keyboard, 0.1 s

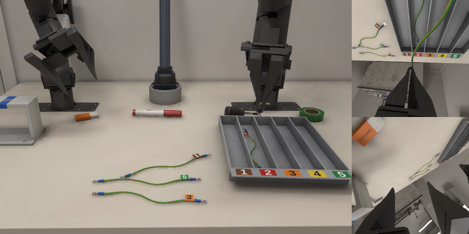R -226 221 708, 46 67 -59, 88 -45 19, 75. L 157 213 539, -17 85 -50, 95 2 -30, 5. Camera 344, 0 40 92, 100 0 0

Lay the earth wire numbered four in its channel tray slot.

L> d22 f1 s2 q4 x1
